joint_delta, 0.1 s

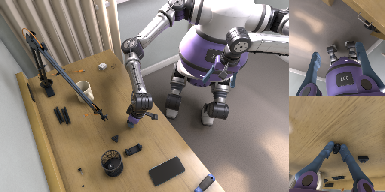R joints 67 35 -67 64 57 -99 -55, 599 -368 19, -5 -26 -96, 98 -19 0, 17. L joints 106 8 -89 87 -74 94 -101, 445 -21 237, 0 0 -100, 0 -100 0, 100. Torso joints 109. Camera 1041 -210 838, -59 -13 -79, -22 97 0

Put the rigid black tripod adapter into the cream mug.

R516514512521507473508483
